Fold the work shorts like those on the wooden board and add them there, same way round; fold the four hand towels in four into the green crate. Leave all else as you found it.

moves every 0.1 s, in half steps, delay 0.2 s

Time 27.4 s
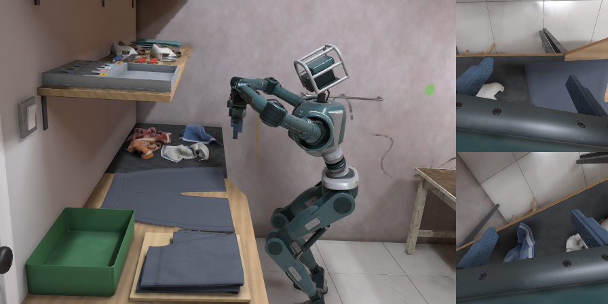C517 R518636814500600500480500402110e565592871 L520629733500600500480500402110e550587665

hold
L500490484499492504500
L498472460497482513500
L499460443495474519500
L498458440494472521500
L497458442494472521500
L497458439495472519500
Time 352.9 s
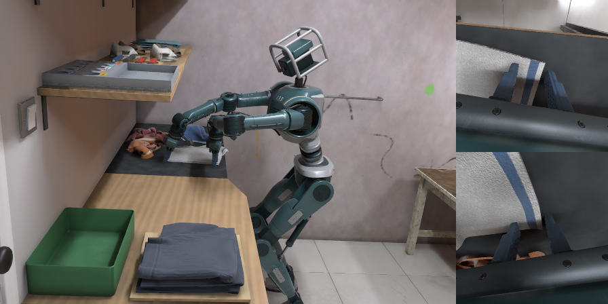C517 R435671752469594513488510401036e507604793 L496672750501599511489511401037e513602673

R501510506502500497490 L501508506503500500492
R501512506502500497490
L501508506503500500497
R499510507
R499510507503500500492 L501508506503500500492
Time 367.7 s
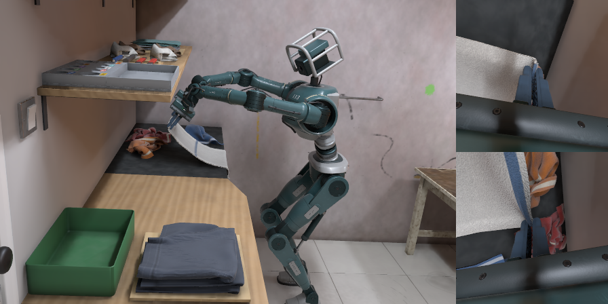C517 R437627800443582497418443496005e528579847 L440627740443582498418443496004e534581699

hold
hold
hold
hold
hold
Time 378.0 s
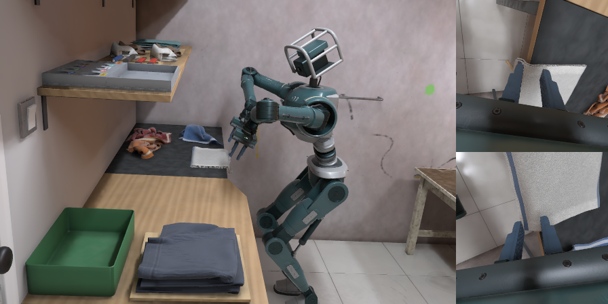C517 R514657791459591498409459496026e535578864 L517657731459591498409459496026e544584662

B511531501
B509527500
B508522500
B506516500
B503509500
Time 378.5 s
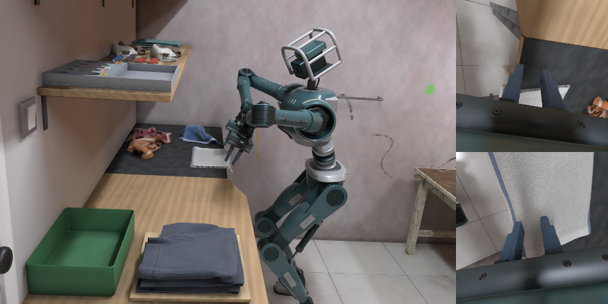C517 R509657774459591498409459496026e529578846 L512657714460591499409459496026e539584645

hold
hold
hold
hold
hold
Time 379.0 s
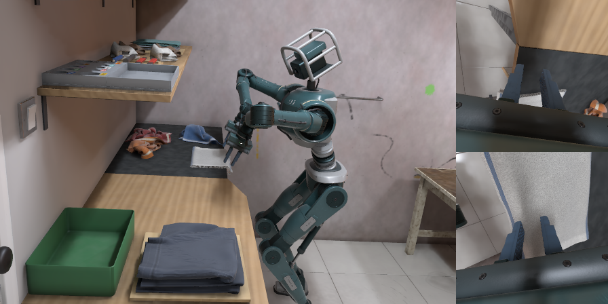C517 R508657771459591498409459496026e528578842 L511657711459591498409459496026e538584640

R492498494504492498503 L507506508514494495500
R483496486507482498500 L513510515529488492503
R480496484507478498500 L516512518535486492500
R481496485507480495500 L516512518533486490500
R480494487507480495500 L516512518533486490500
R480494484508478496503 L515512517533488490500
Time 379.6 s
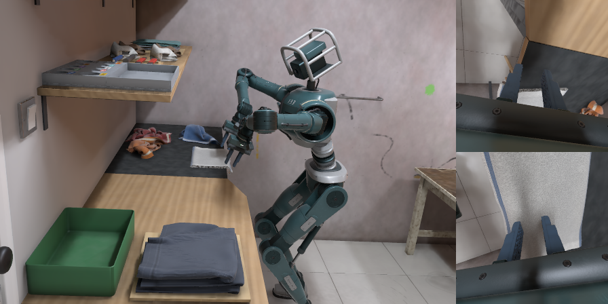C517 R505656769461592497409461484029e527577840 L513658714463592511408466483029e541588635

R480496484507478498500 L515510517533488490500
R481496485507480498500 L514510518536486490504
R481496485508480496500 L514510518536486490500
R480496484508480496504 L515510517533486490500
R480496487508480496500 L515508517533486490500
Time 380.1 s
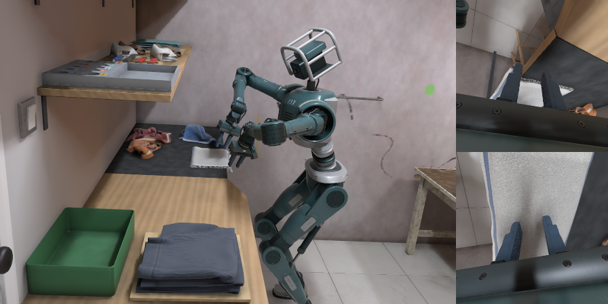C517 R500655765465594496413467464032e526576836 L517662718469588536409483463032e549596627

R480496487507480495500 L515508517533486490500
R481496485505480497500 L515508517535486492500e532520482
R481496485507478498500 L515508517535486492504e531524486
R481496485508478496500 L513508515533488490500
R481496485508480496504 L513508515533488490500
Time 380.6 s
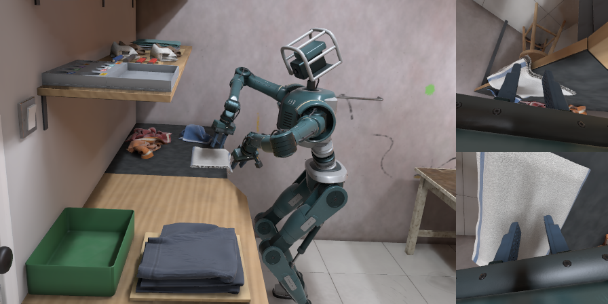C517 R494654761470595497420473446036e524576832 L521664723470576558414506449033e558604621

R480496487507480498500 L513506515533486490500
R480494487507480498506 L513506515533486490500
R480494487508480496500 L512506514533486490500
R480496484508480496500 L510508513535486492503
R481502482508476496500 L506510512535486492500
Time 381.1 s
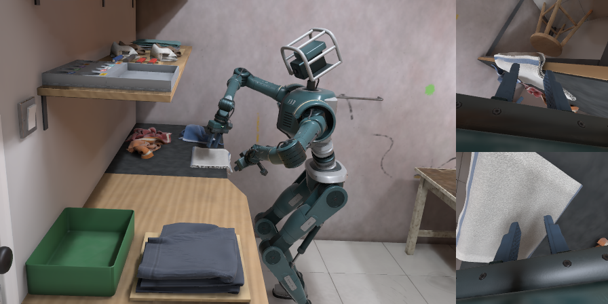C517 R489652757474596498432480429036e522576827 L525666728468557575423531444037e567612618

R481506482508474496500 L503512510532488492500
R479508481507474495500 L500514510530488491500
R479508481505474497500 L498516509531486489500
R479508481507474498500 L499516507533486490500
R479508481508474496503 L499514507532486492503
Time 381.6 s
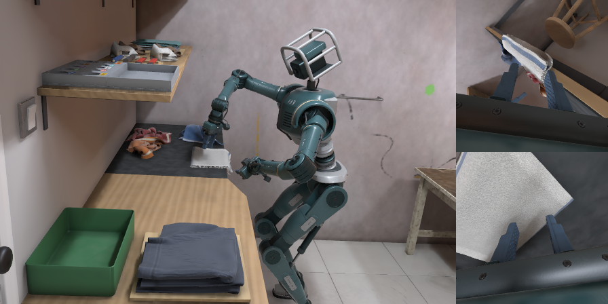C517 R484653752479598500449489415042e519578820 L526669731462535586434554448040e577626619

R479508481508472496500 L498514506532486492500
R481510482508472496500 L498516506532486492500
R479508481508474496500 L498514506532488492500
R480508480508474496500 L498514506532488492500
R480508480508474496500 L498516506531486489500
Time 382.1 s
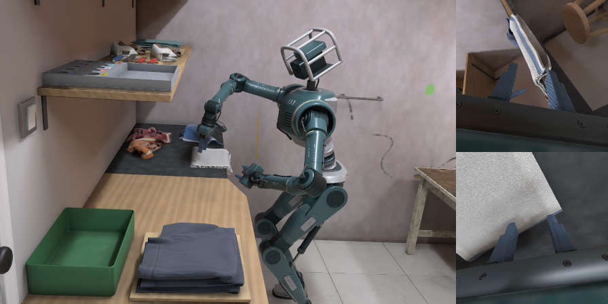C517 R478655747482598502473497404045e517582812 L526673733453512587445574460043e589641624

R479508481507474498500 L498516503531486489503
R479508481507474498500 L498516503530486491500
R482508484508474496500 L498514503529486492500
R487504490504484498500 L500508503519492495500
hold
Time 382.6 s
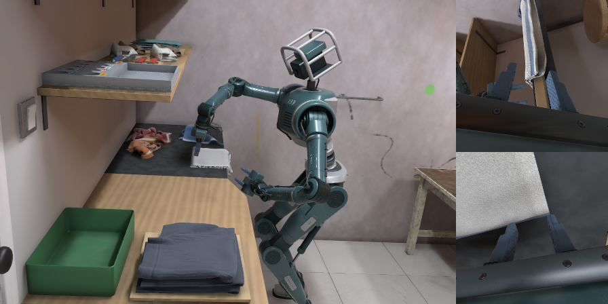C517 R472657742485599505497505400045e515586803 L525677734443491582457588479046e596652632

R500500500500500500500
hold
R500500500
hold
hold
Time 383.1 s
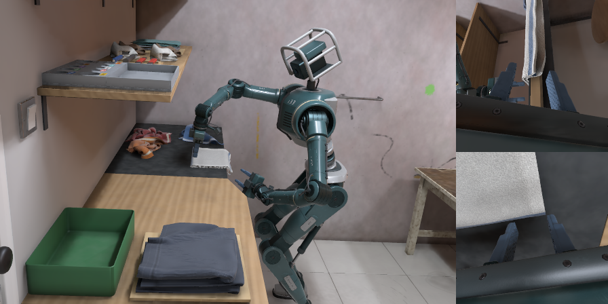C517 R471658741486599506505507400045e515587800 L525678734440486578459590485046e598654635

hold
hold
L500502503
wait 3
R501516498510500497500 L488502509500500500497
R502534497518500496497 L477504520500500500496
R503542492522500494500 L472506523
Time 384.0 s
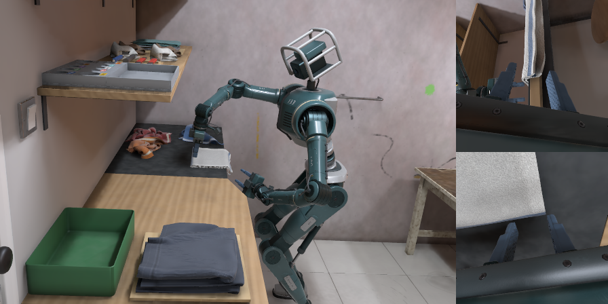C517 R471658741486599507504508400045e515587800 L525678735440486579459590485046e598655635

R502538491521502496500 L474506520
R502528494512500497500 L480502520
R501520498 L484500518
R499516502 L485498519
R500516500 L486496517
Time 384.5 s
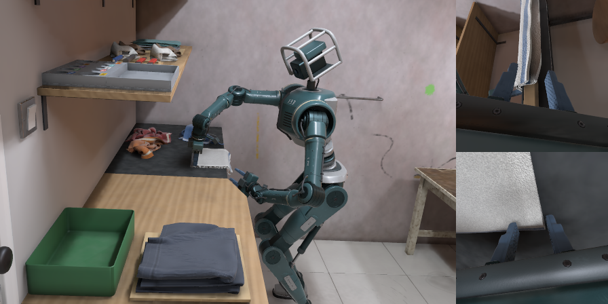C517 R471667739491597522505523403042e516593787 L518679740440486579459590485042e593659640

R500514500 L486496517
R500512500 L488498516
R500510500 L491498511
hold
hold
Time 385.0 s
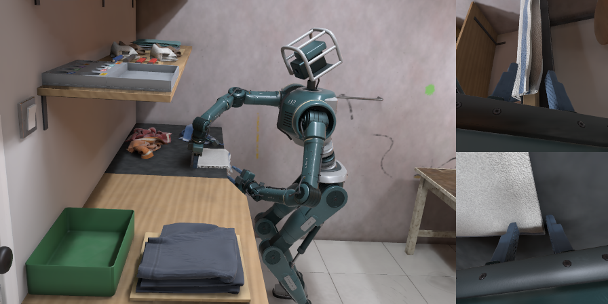C517 R471670739490597522505523403042e516595787 L515678745440486579459590485042e590661644

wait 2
R500508503504500501495 L494498495
R499508504507500501490 L490496490500500500490
R500508510510502500500 L491496493
R499506514507502501495 L497498498500500500490
R498506516506500499500
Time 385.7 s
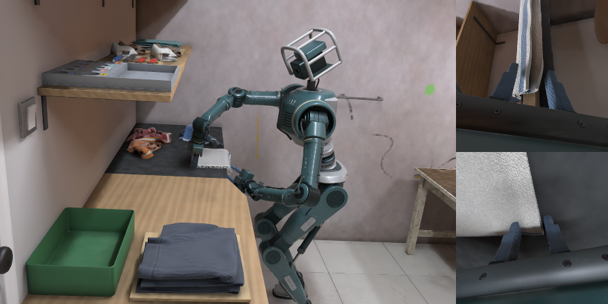C517 R471670739490597523505524403032e516596786 L513678744440486578459590485037e589661644

R497504513504500501492 L500500500500500500493
R497504513
R499502512503500500494 L499500502500500500495
R499500512
R499500507500500500493 L500502500500500500492
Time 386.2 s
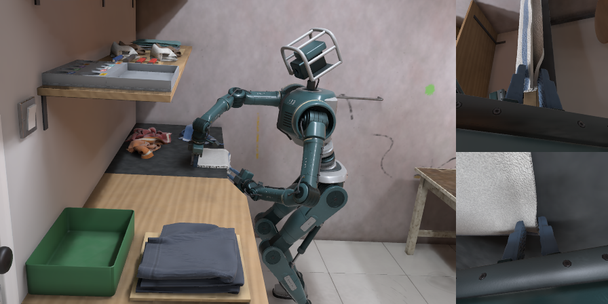C517 R471671741490596526504527404021e516595786 L513678744440486579459590485020e589661644

R499498507500500500493 L500500500500500500492
R499500507500500500495
hold
hold
hold
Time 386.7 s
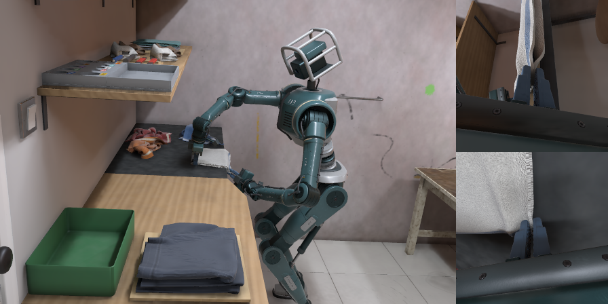C517 R471669743490596527504527404006e516594788 L513677744440485579459590485007e589661644

hold
R500496500 L504488501491500498500
R500484500e500484500 L509472502482500496500
R501476498e500480500 L512464501481498495500
R500472497e501480498 L512464501480498497500
R501474498500502500500e502484501 L507468501475500496500
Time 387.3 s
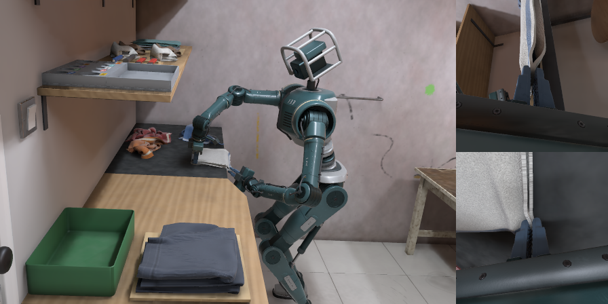C517 R472668743490596527504527404005e516593788 L514675744440492579460589479006e591660642

R498476499499504502500 L501468498474500495500
R497478500 L501470498471500495500
R499478502497502500500 L501470498471500495500e500508510
R499476502497504500500 L500470497471500495500e485506509
R497476500497504500500 L500470497471500495500
